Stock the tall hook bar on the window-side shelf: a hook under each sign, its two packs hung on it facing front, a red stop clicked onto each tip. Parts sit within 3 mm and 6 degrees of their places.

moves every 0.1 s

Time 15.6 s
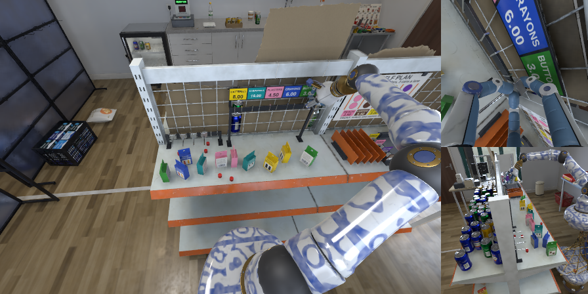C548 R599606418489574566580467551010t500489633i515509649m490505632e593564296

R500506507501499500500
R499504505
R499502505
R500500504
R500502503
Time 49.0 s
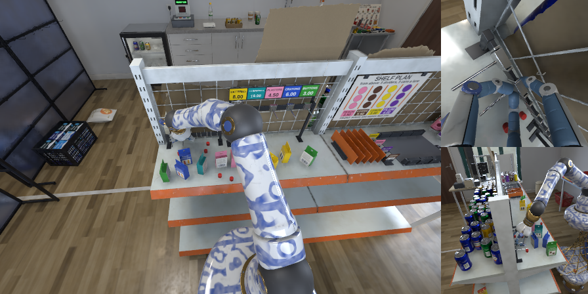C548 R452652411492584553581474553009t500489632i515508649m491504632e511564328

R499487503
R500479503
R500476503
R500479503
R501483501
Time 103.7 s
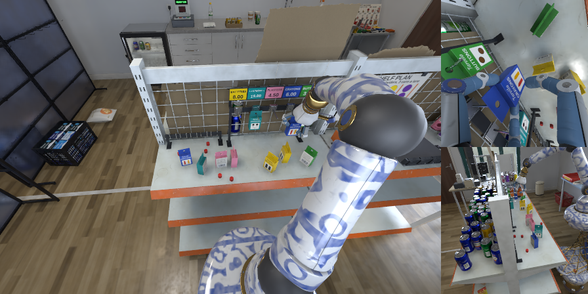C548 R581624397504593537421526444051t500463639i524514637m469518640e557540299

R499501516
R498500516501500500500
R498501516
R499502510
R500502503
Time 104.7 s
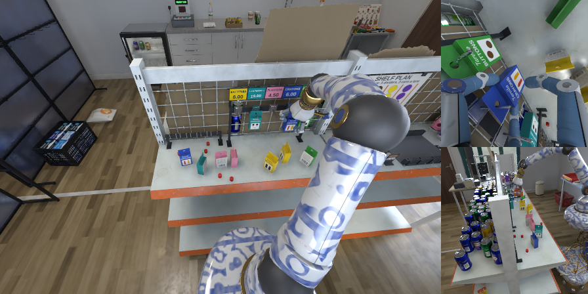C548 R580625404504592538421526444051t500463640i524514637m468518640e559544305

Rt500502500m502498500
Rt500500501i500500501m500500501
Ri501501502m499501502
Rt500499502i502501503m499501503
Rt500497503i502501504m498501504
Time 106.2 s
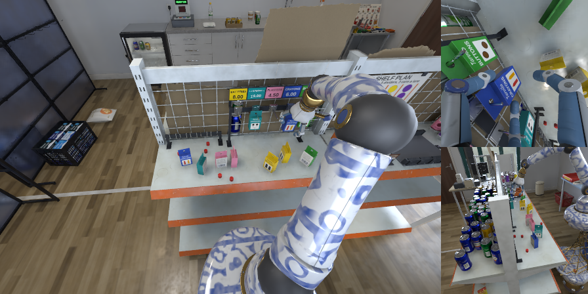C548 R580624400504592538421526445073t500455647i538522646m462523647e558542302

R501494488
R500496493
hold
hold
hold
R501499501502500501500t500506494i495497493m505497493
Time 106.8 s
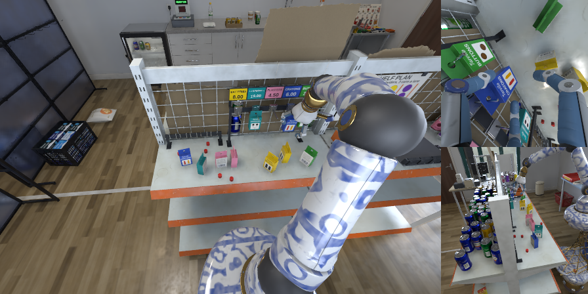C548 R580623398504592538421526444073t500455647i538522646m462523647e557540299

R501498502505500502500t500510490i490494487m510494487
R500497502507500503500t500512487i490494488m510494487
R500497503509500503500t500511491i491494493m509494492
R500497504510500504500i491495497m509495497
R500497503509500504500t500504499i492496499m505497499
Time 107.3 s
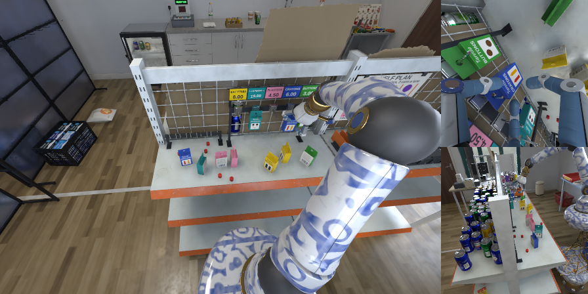C548 R580622400499586551419529449040t500471633i524514633m476514633e559539295

R500497503509500504500t500503500m505497500
R500497503510500504500t500505500
R500497503508500503500t500497500i498498499m504498499e513501490
R500498502506500502500t500501498i495497497m506497497
Rt500501500i500499500m501500500
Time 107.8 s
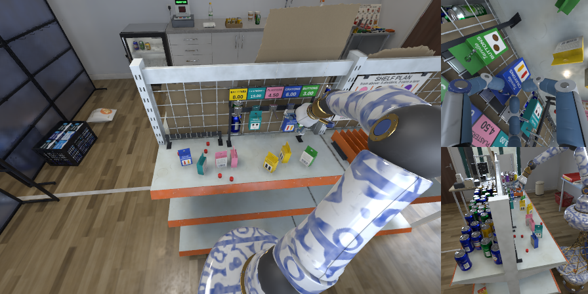C548 R580620402495577563418532453029t500473633i517510632m483510632e564539290

R500500500501499501500t500505499i498499499m502499499
Rt500502501i503501502m497501502
Rt500502500m498501501
hold
Ri501501500
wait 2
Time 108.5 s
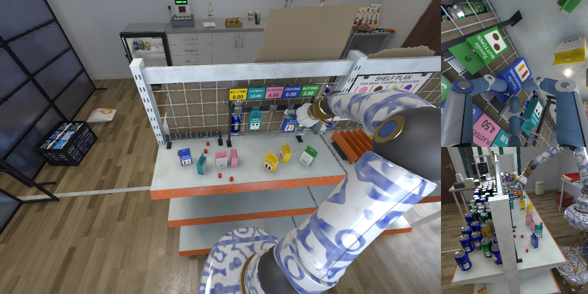C548 R580620402493577564418532453028t500478632i519511633m481511633e565539289

R499500503501501500500
R498501507
R498502510e505505507
R498502512e506506508
R499500512
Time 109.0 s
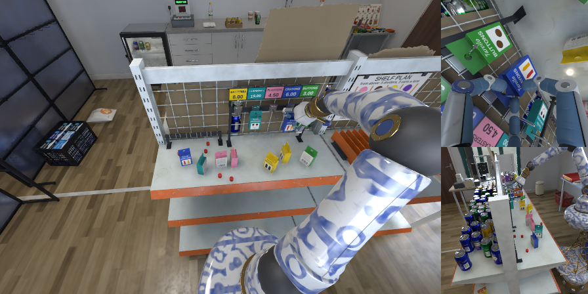C548 R579621406494576564417532454028t500478632i519511632m481511633e566541292

R499500512
R499500512
R499500511
R499499508
R500499504
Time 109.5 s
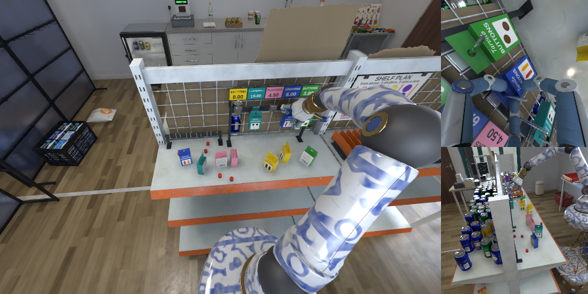C548 R578620412494576564417532454028t500478632i519511632m482511633e567543297

R500500500
R500499497
R500497490
R501494484
R502494483
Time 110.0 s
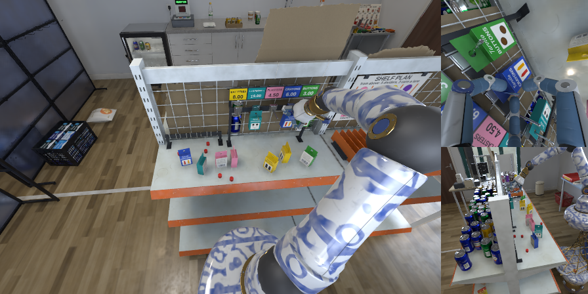C548 R579619407494576565417532454028t500478632i519511632m481511633e566541293

R501496487
R501498493
hold
hold
hold
hold
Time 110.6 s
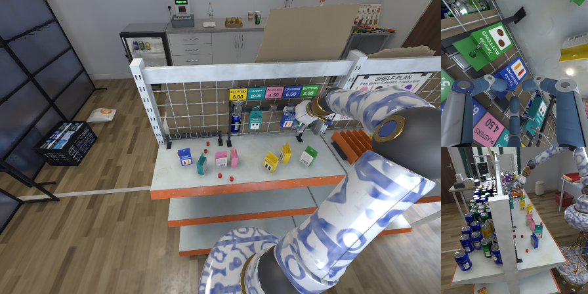C548 R579618404494576565417532454028t500478632i519511632m481511633e566540290

R503500493498500500500t500495500i505503500m495503500
R507502485495500500500t500490502i510506502m490506502
R513504474491500501500t500487506i514508508m486508508
R519507467486499501500t500485512i514508513m486508513
R526510468480499502500t500489511i508505510m491505510
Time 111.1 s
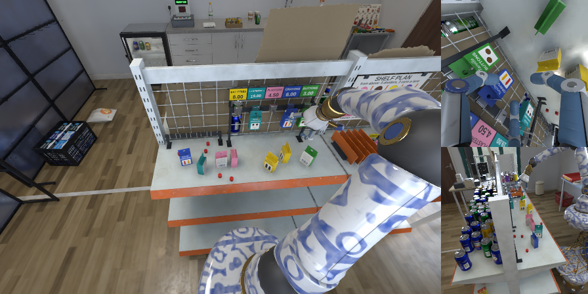C548 R586621392492586551417523449064t500461642i535520643m465520643e565539287

R532514473475499502500i505503506m494503506
R537518483470498502500
R539520492467498502500t500499500
R534522499470499501500t500498500
R526522502476499501500
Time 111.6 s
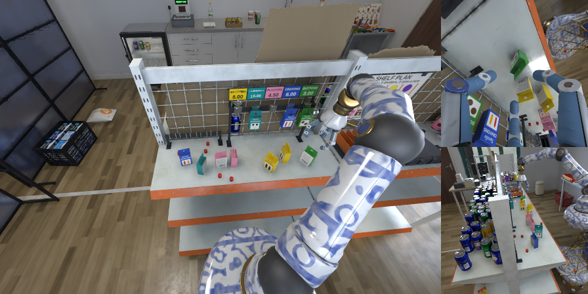C548 R604631384487599501419490443072t500456646i538522647m461522647e577556307

R514517503485499500500
R505512504493500499500
hold
R500502501
hold
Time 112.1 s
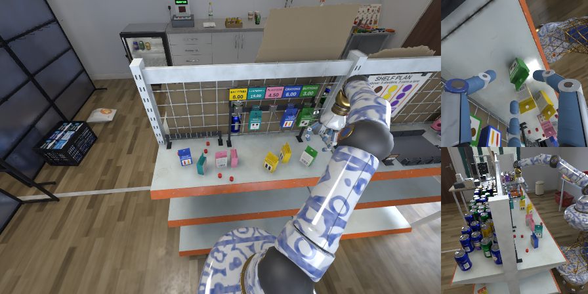C548 R607636385488599491419485444072t500456646i538522647m461522647e579568318

hold
hold
R500504500
R499510500
R498517500501500501500
R499522501
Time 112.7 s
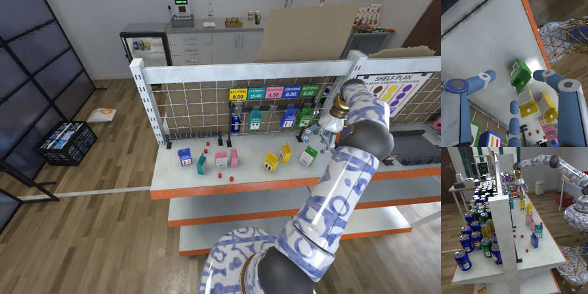C548 R607640385487599491419484444072t500456646i538522647m461522647e580568318

R500525501
R500524500
R500517499
R500509499
R500503500
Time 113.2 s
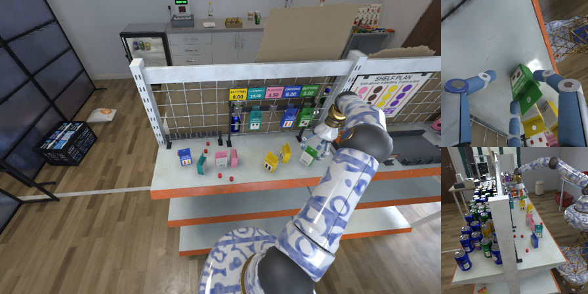C548 R607650385487599491419484444072t500456646i538522647m461522647e581571318

hold
R500500500
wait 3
R499501500t500505494i496497494m504498494
R499502500
Rt500505494i496498494m504498494
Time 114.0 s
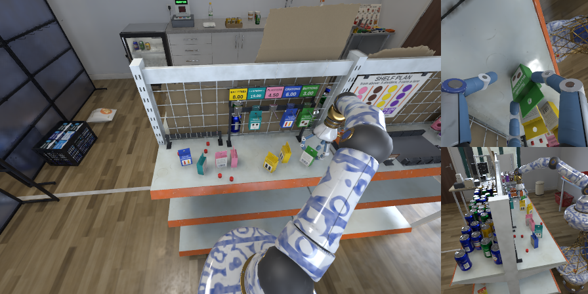C548 R606651385487599492419484444063t500460642i534519642m465520642e581571318

Rt500505494i496498494m504498494
Rt500504499i497499500m503498500
Rt500504500i494497500m506497500
R500500500t500504501i492496500m508496500
hold
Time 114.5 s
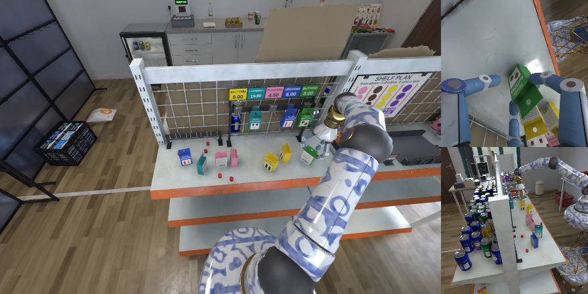C548 R606651385487599492419484444054t500467639i532517640m468517640e581571318

R500496500t500502499i493497498m508497498
R500490500500501500500i493498498
R499483500500505500500
R499479500500511499500
R498479500500521498500
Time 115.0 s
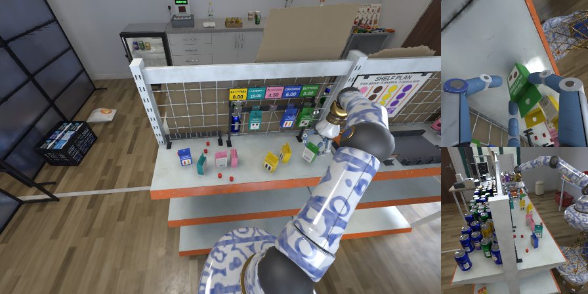C548 R606645385487599493414485451051t500469638i532515640m468515640e580568317

R497482501500530497500
R496484501500535496500
R496484501500537496500
R496484501500538498500
R497485501501538499500
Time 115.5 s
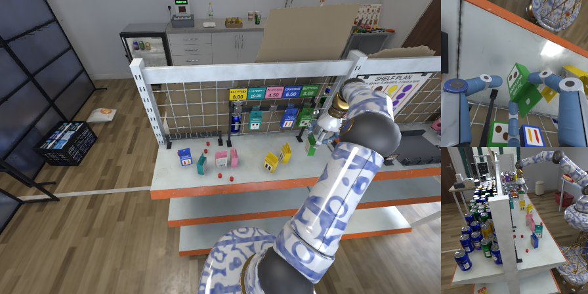C548 R604636386491600500401491514051t500469638i532515640m468515640e574560314

R497485501501538499500
R496485501501538499500
R496485501502539500500
R496485501502539501500
R497485501502538501500
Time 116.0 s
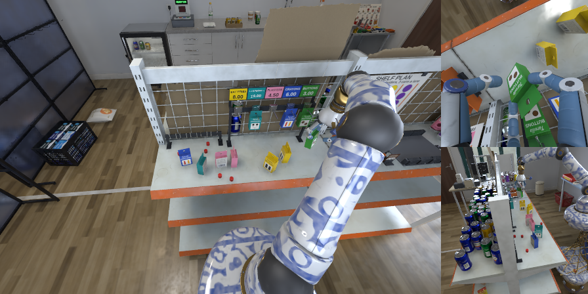C548 R603628387495599509437490577051t500469638i532515640m468515640e567552311

R497486502503537502500
R496487504503533502500
R496489507502527501500
R498493509501517501500
R499497508501508501500
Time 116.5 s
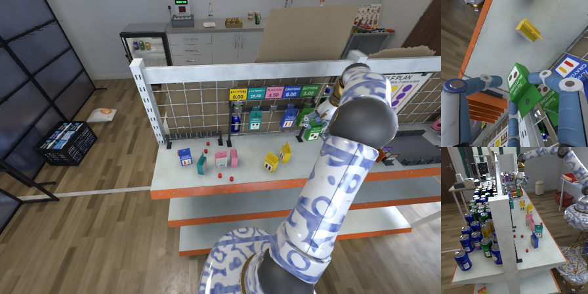C548 R601621390499599515487485598051t500469638i532515640m468515640e562549310

R499499504
hold
R500500500500500500500
hold
hold
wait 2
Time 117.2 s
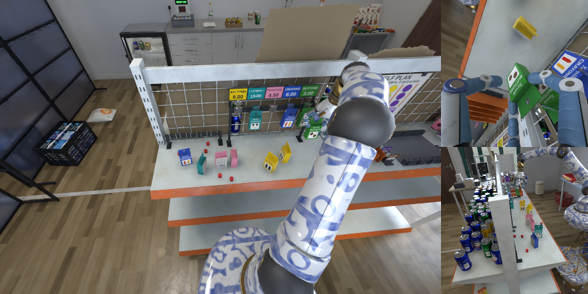C548 R601621391499599515490485598051t500469638i532515640m468515640e562550311

R499500505503501500500
R499501510505501500500
R498501513506501500500
R498502515506501501500
R498501515504501501500
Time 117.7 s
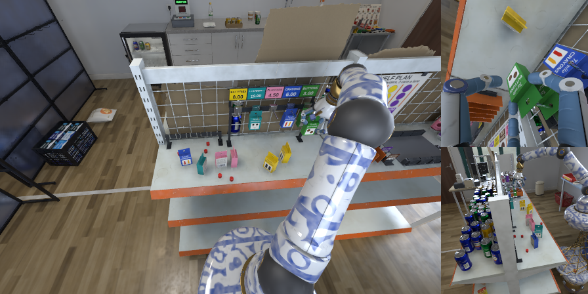C548 R600622398498597524492476597051t500469638i532515640m468515640e562550311

R499500515
R498500515501500499500
R499501515
R499502509
R500503504
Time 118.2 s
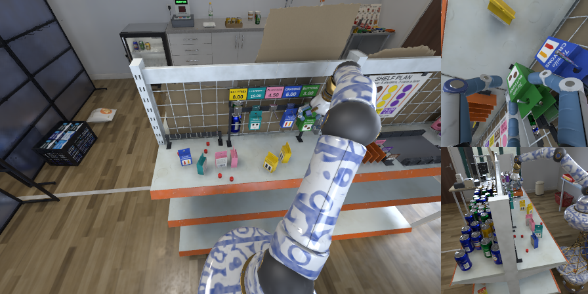C548 R599623404499597524492476597051t500469638i532515640m468515640e563555316

hold
hold
hold
hold
hold
Rt500499501i494500499m506499499
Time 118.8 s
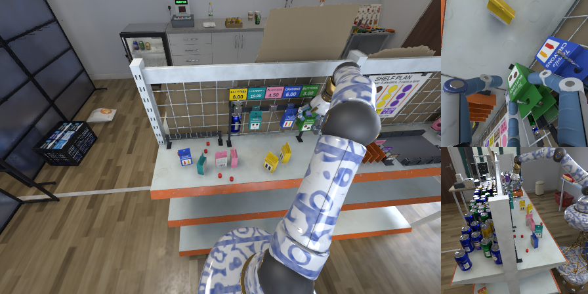C548 R599623404499597525492475597051t500469638i532515640m468515640e563555317

Rt500495504i499502502m501502502
Rt500491507i505506506m495506506
Rt500489507i506506506m494506506
Ri506505505m494505505
Ri503502502m497502502
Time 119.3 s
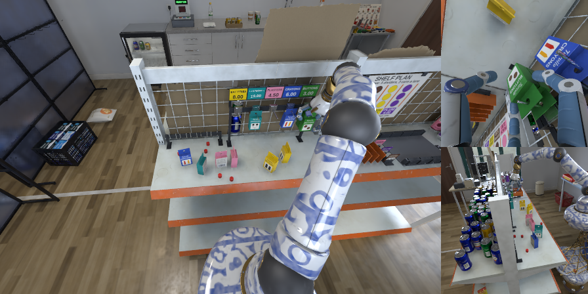C548 R599623404499597525492475597071t500457646i538522646m462522646e563555317

hold
Rt500499500
R500500498
R501499496
R502497491
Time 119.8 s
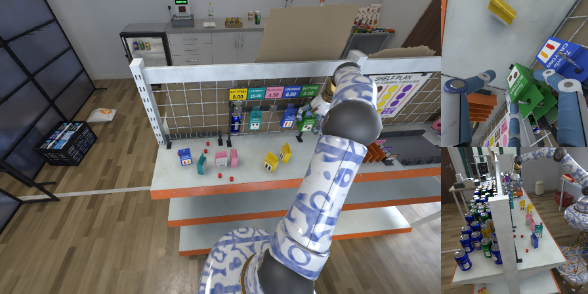C548 R600623404499597525492475597074t500455646i539522647m461522647e563554316

R502493484
R502489480
R502487480
R501489486
hold
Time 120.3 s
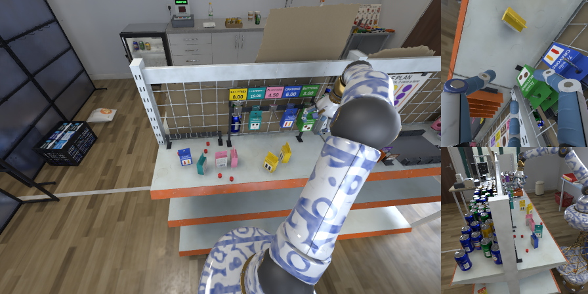C548 R600618395499597525492475596074t500455646i539522647m461522647e561548308

R500499499
hold
hold
hold
hold
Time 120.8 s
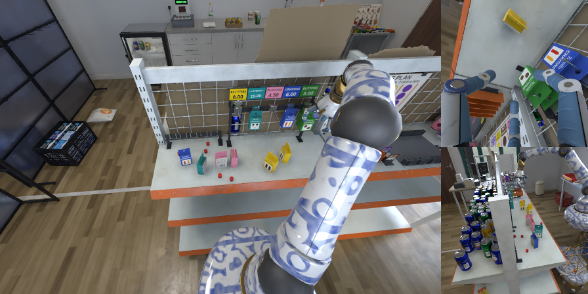C548 R600618394499597525492475597074t500455646i539522647m461522647e561548308

R494503496498497499500
R486507491496494497500
R473512484493488494500
R462517478490483491500
R456519479489481490500
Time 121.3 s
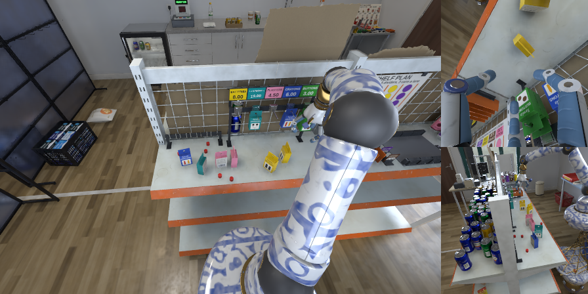C548 R587624386506599514470489595074t500455646i539522647m461522647e554543305

R455521484488481490500
R460522495488484491500
R467521506490487494500
R480517509494492497500
R491511507498496499500
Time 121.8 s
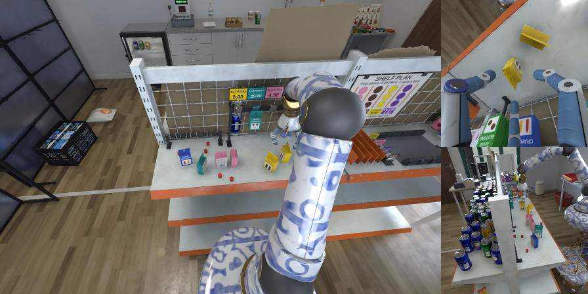C548 R571635385516599500448508585074t500455646i539522647m461522647e546544310

R497505504
R499502502500500500500
hold
hold
hold
R500504500
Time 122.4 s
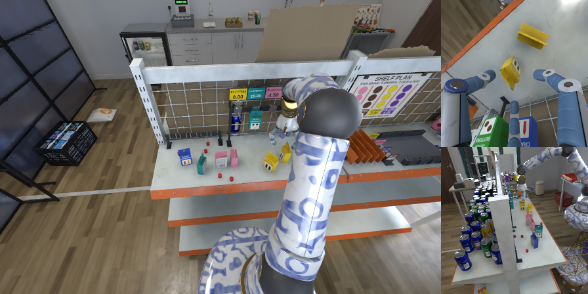C548 R570636386516599500447508584074t500455646i539522647m461522647e546545311

R499510501
R499517501500501500500
R499522501
R500524501
R500523500
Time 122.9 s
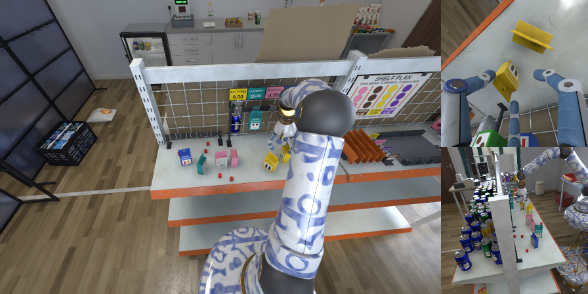C548 R570646387516599500448508585074t500455646i539522647m461522647e546548315

R500516500
R501509499
R501504499
hold
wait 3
R500501500t500506495i495498495m505497495
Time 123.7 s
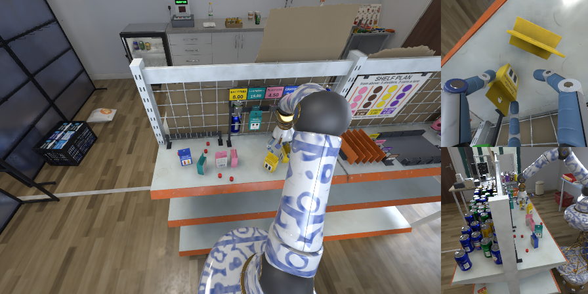C548 R570651387516599500448508585074t500455646i539522647m461522647e546549317

R500502500
R500502500t500505494i496498494m504498494
Rt500504494i496498494m503498494
Rt500504495i496497494m503498494
Rt500503501i498498501m503498501
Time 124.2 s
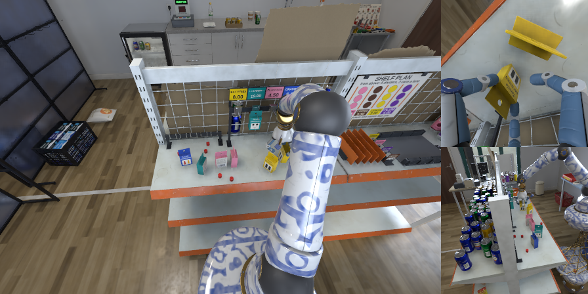C548 R570651387516599500448508585058t500463638i531518638m467519638e547549317

Rt500503503i496497502m505496502
R500499500t500505502i495497502m507495502
R500495500t500505499i494497498m508494497
R499488499t500506496
R496476497500497501500
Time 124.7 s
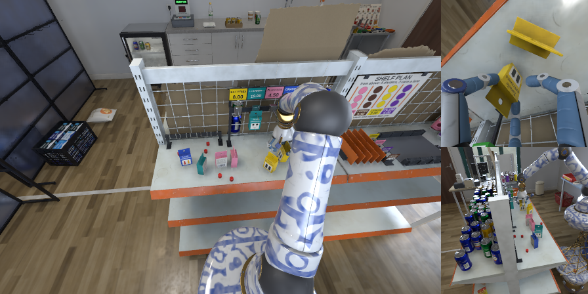C548 R570649387516599500448508585051t500464640i525515638m471520640e546548316

R493464495500492501500m504493498
R487454490499486501500
R480449487499481501500
R476450486499477502500
R474457487498473502500
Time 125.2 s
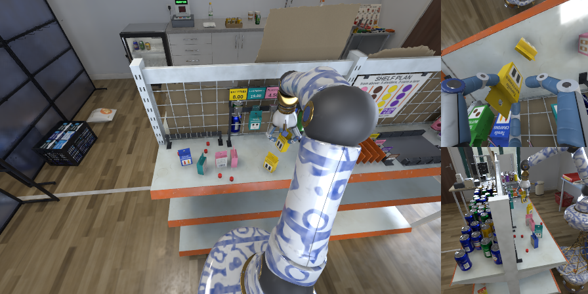C548 R561624382513599505425507566051t500464639i525514638m470520640e543538301

R469473492498468501500
R463489497499464501500m504492498
R460500500500462501500
R459504501500461501500
R459506501501460500500
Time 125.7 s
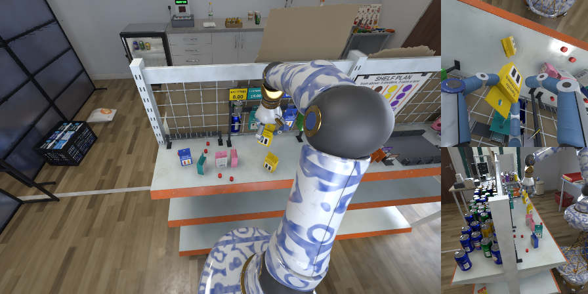C548 R541618380507599510400507503051t500464639i525514638m470519640e539535294

R459506501502460500500
R463505503502464500500
R469505506502470499500
R480503509501481500500m504492498
R490501508501491501500
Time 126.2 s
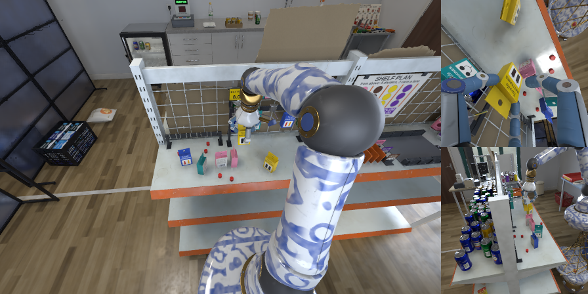C548 R523621382500599515416509446051t500463639i525514638m470519640e538535296

R496500505
R499499501500499500500
R500500500500500500500
hold
hold
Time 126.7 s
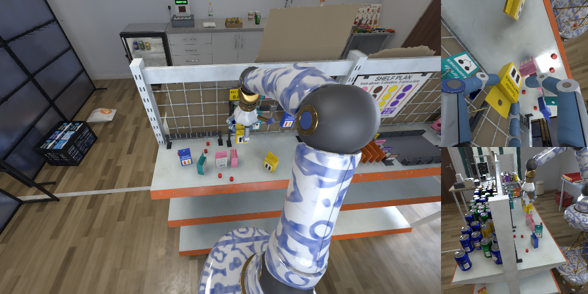C548 R522621384499599516418508444051t500463639i525514638m469518640e538536297

hold
hold
R499500505504500502500
R498502510508500503500
R498502514509500504500
R498502516509500504500m504492497
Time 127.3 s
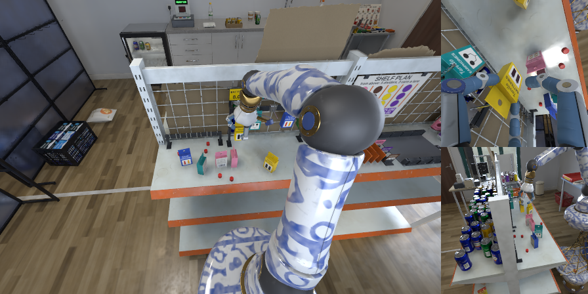C548 R521622389495596526417510445051t500463639i525514638m469518640e539536296

R499502517
R499501517502500501500
R499501517
R499501514
R499502508
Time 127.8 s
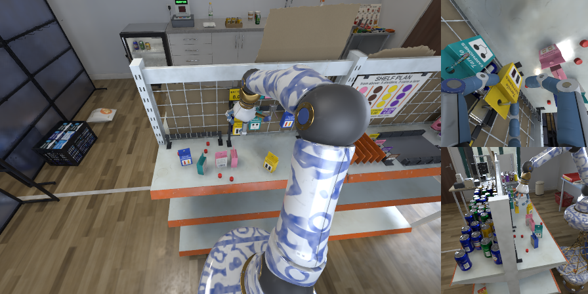C548 R520623397493595529417511445051t500463639i525514638m468518640e540539302

R499503503
hold
R500501500
hold
hold
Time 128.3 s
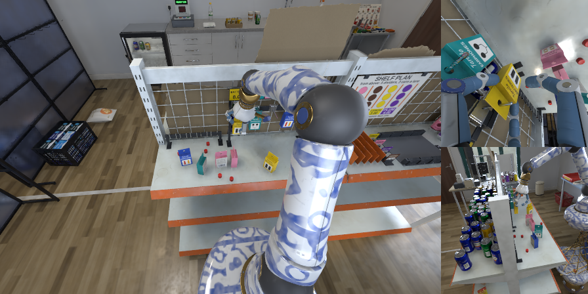C548 R520624398493595530417511445051t500464639i525514638m468518639e540539303

Rt500505499m504494499
Rt500501500m501498500
Rt500499501i500500501m500500501
Rt500499502i501501502m499501502
Rt500499502i502501503m499501503
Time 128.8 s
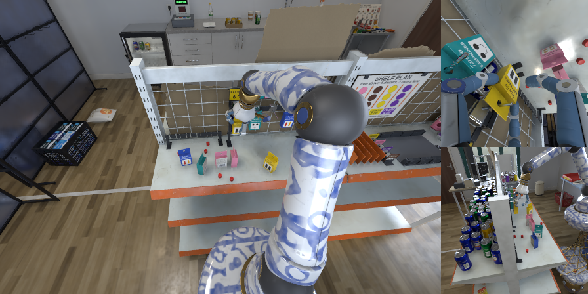C548 R520624398493595530417511445055t500462641i525515639m467519641e540539303

Rt500498503i503501504m498501503
Rt500494506i506503507m495502505
Ri508505506m496502504
Ri508505503
Ri506503501
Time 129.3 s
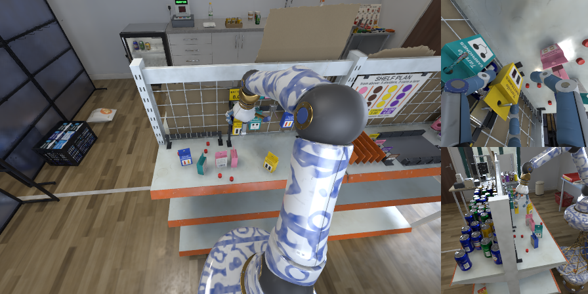C548 R520624398493595530417511445070t500455647i535520647m462522647e540539303

R500500499i504502500
R500500498
R500499495
R500497491i501501500
R500496487
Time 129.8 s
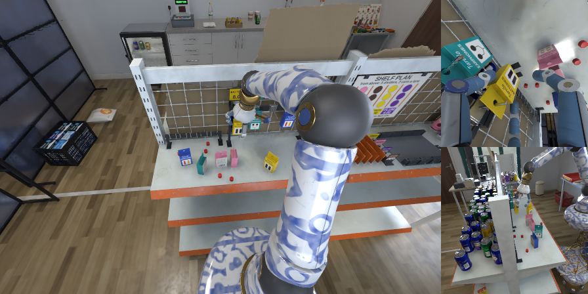C548 R520623395493595530417511445072t500455647i538522647m462522647e540538301

R501495487m500501500
R502495490
R501496495
hold
hold
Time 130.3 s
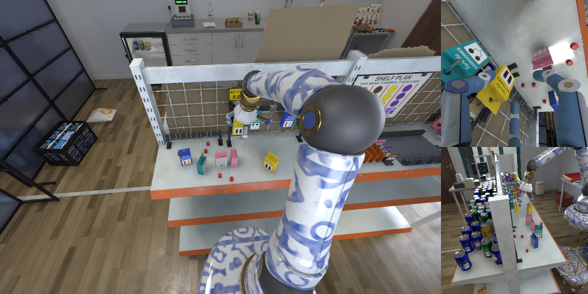C548 R520621391493595530417511445073t500455647i538522647m462522647e539536297

hold
R500499501503500500500t500503497i498498497m502498497
R500499501507500500500t500508492i493496490m507496490
R500499501510500500500t500511489i490494487m510494487
R500498503511500500500t500511489i490495490m510494490
